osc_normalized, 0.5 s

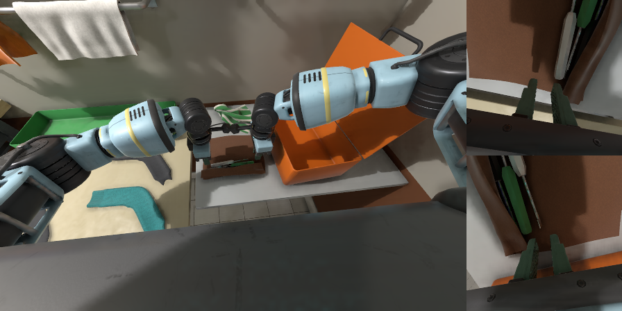R 492 -129 817, 1 -2 -100, 100 4 1, 19. L 491 61 816, 0 0 -100, -100 -2 0, 22. Base. Head -6 57. Camera 179 -7 1307, 54 -5 -84, -10 -99 0

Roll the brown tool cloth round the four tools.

[0.275, -0.005, 0.069, 0.015, 0.013, 0.011, 0.20, 0.290, -0.006, 0.070, 0.000, 0.000, 0.000, 0.19, 0.000, 0.000, 0.000, 0.000, 0.000]
